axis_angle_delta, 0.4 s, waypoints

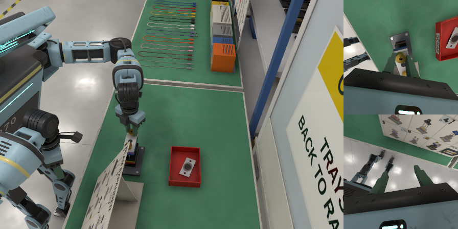R 375 -124 241, -1 0 -100, 68 -73 -1, 70. L 498 164 162, 0 -1 -100, 97 -24 0, 26. Base. Camera 878 -524 1041, -21 68 -71, 94 33 4

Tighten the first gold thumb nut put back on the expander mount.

right position: 0.1 0.1 0.0; rotation: -0.41 -0.32 0.85 0.8
left position: 0.0 0.0 -0.1; rotation: -0.01 -0.01 -1.00 54.7; gripper: 2.0
base: 0.1 0.0 0.0
